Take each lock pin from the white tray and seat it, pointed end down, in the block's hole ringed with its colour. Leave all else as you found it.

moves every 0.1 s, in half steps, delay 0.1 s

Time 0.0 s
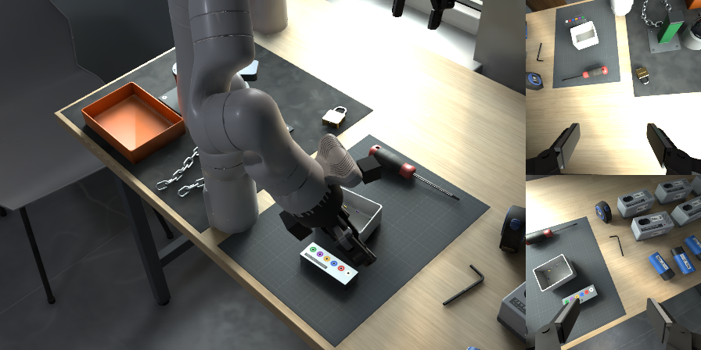C545 R520698411547587514534497406085e475571453 L559690539480592468439514578086e523579610

hold
R490500492500506500500 L493504489500496500500
R473500478500514500500 L484512472500488500500
R451498463500522500500 L471520448501478503500
R432500452500530500500 L462526430501470503500
R419500447500536500500 L457528420499466502500
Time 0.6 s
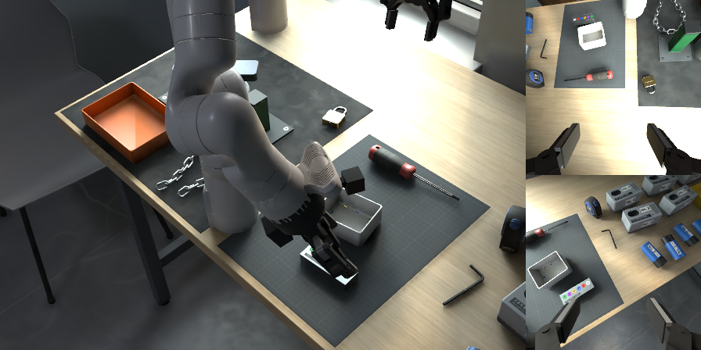C545 R510697403548587506518497402085e474571452 L554694528484592466427512567086e521579605

R412500454500536500500 L456530418497466501500
R410500459500536500500 L456530418497466503500e469508447
R408502465500536500500 L454530417497464503500
R406502473500536500500 L456530418497464503500
R403500480500536500500 L457530416497466503500
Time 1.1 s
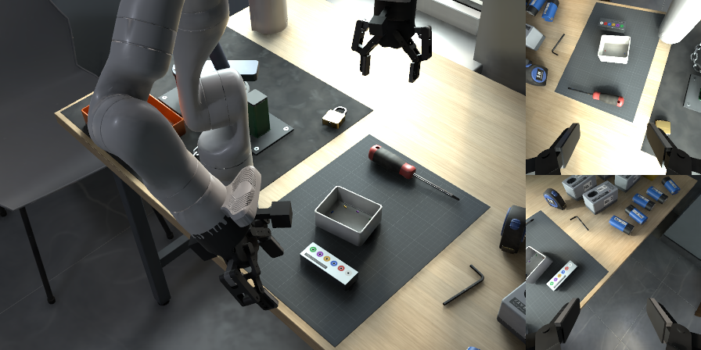C545 R485697393548587489484497401085e470571450 L541702506493591460409510540086e514582591

R401500486499538502500 L457532416495466503500
R399502492501538503500 L455530415492464504500
R406502498502534501500 L455530415492464506500
R430500502500526500500 L453530413494464506500
R457500502499518502500 L452532410492464506500e431538428
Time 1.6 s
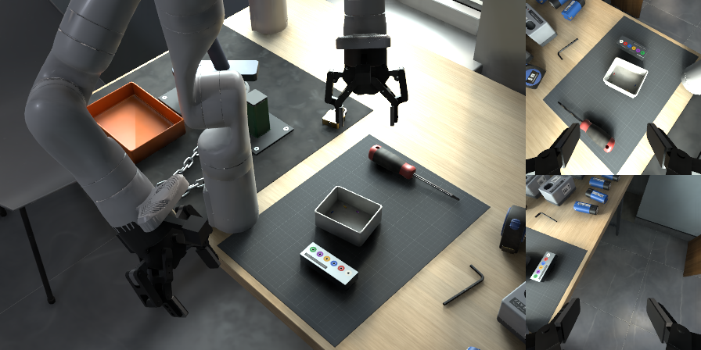C545 R460697391543587475453497412085e467571448 L529711483502589455400505507086e503589573

R480500502 L454532411492466506500
R496500501 L458530418492468504500
L468520439493476502500
L477514463495486503500
L496506482496492501500
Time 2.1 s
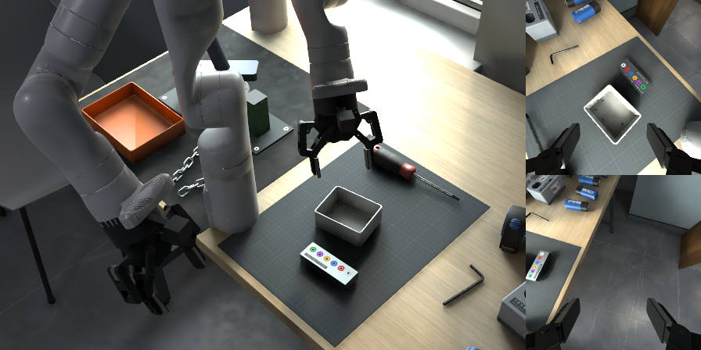C545 R457698392541587473450497414085e466571448 L519718464509587452402500482086e487599559

hold
hold
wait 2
L500498500
hold
hold
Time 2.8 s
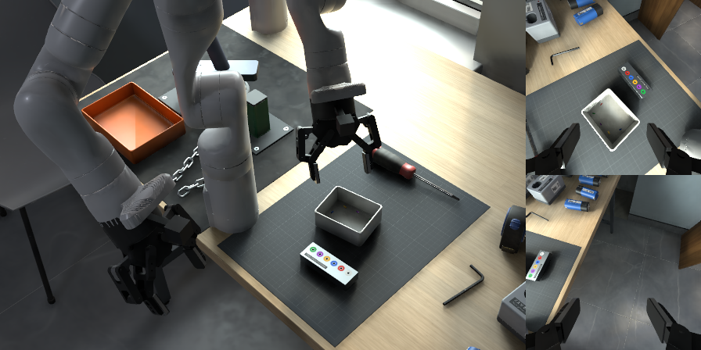C545 R457698392541587473450497414085e466571448 L519718463510587451402500481086e487599559

R517512512505502504475
R538524525508504507500
R548530533509506511500
R549528536510506514500
R552530539513506513500
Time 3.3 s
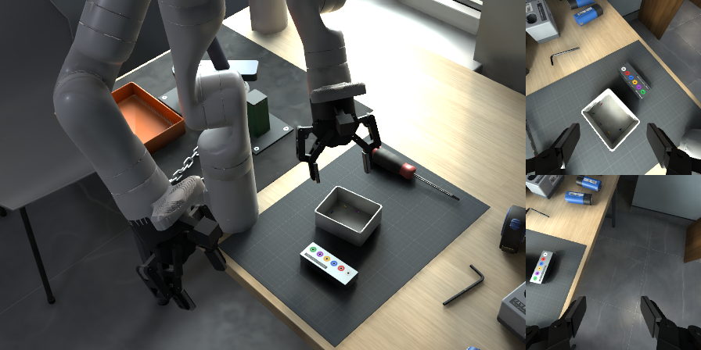C545 R467704398534592478447500415060e468570457 L519718463510587451402500481086e487599559

R551530536513506513500
R546528532511504512500e511498518
R544528532511504512500e516500508
R548530533513506513500e522500499
R548530533513506513500e528502491
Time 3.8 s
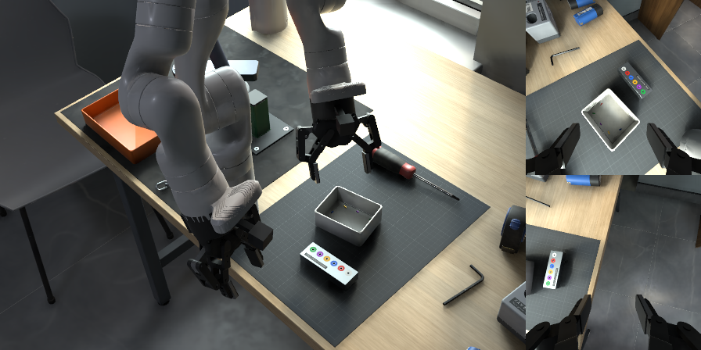C545 R480712407522597488442503418060e472569461 L519718464510587451402500481086e487599559

R543526529513504513500e539504486
R541524529513504513500e552506484
R543524529511504510500e561508482
R548528533511504512500
R556534540508506513500
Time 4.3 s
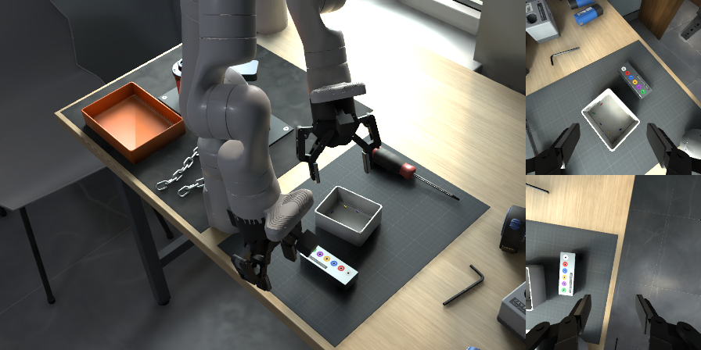C545 R492719416510600499438505422060e487572456 L519718463510587451402500481086e487599559

R562538542508508515500
R571544551507508517500
R578548556507508517500
R564542549508508513500
R546528532506506508500
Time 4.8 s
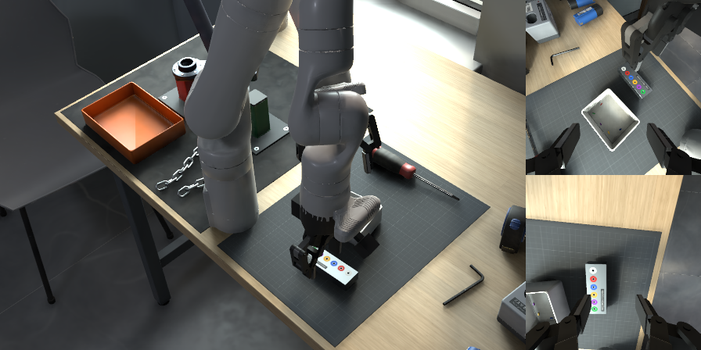C545 R509730428495600505432500426060e511579459 L519718463510587451402500481086e487599559

R524514516505502504500
hold
R500498500
hold
R500500500
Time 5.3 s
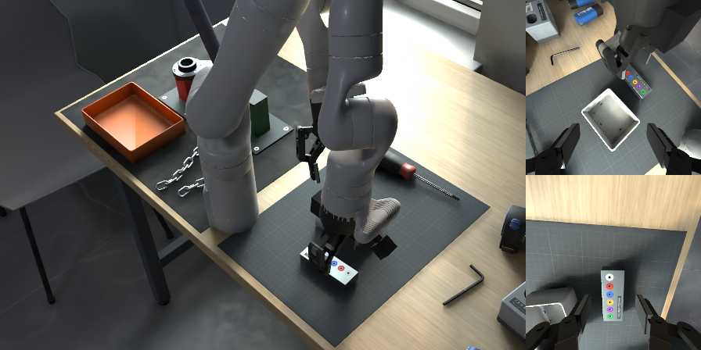C545 R514733431492599507431500428060e520583461 L519718464510587451402500481086e487599559

hold
hold
hold
R500518500501500503492
R502536501505500504500
R500536500
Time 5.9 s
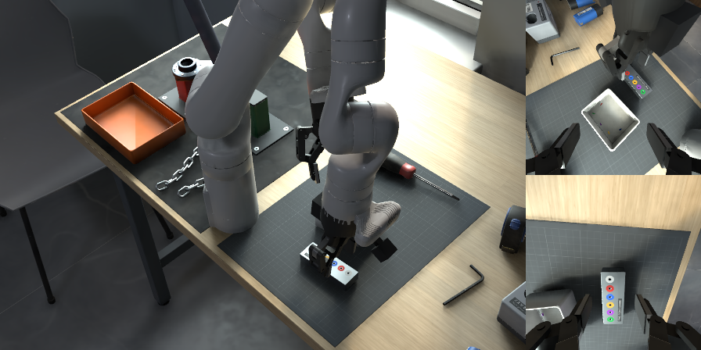C545 R514737431490599509431500428052e525586457 L519718463510587451402500481086e487599559

R500524500
R498514499500500500500
R500508500
R501506498
R500502500
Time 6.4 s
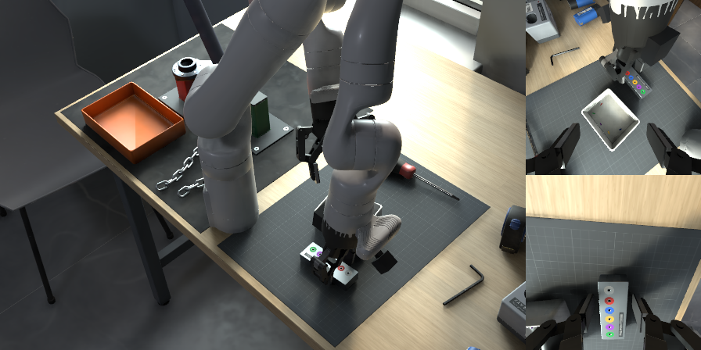C545 R514741431490599510431500427052e528589453 L519718463510587451402500481086e487599559

hold
hold
R500500500500500500474
hold
hold
